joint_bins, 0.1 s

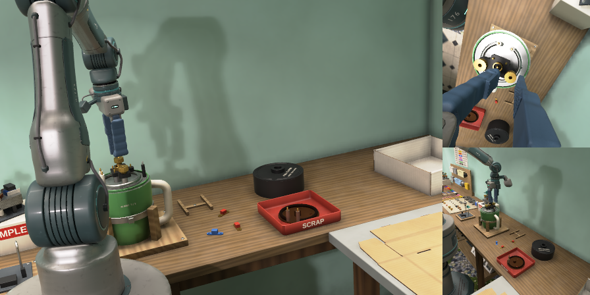R joints -9 12 112 0 56 65, 485 67 241, 0 -1 -100, 83 56 0, 32. Torso joints 171. Camera -866 -457 681, 93 17 -31, 15 -98 -10

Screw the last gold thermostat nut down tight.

129 126 131 131 123 87 91 128
